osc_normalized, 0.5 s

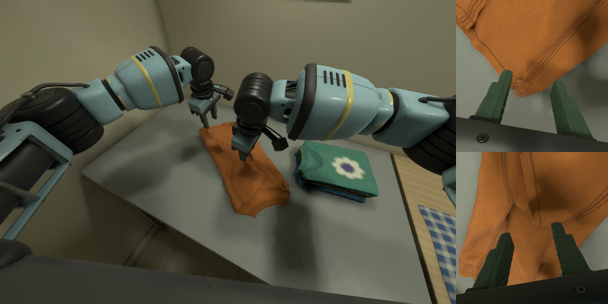R 529 -21 898, 21 -3 -98, -88 44 -20, 43. L 670 121 901, 18 -5 -98, -88 43 -18, 44. Base. Head 6 49. Camera 209 8 1256, 66 7 -75, 10 -99 0

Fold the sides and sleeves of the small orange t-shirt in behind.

[-0.391, 0.093, -0.090, 0.031, 0.109, -0.487, 0.27, 0.047, 0.125, -0.091, 0.091, 0.024, -0.495, 0.26, 0.000, 0.000, 0.000, 0.000, 0.000]
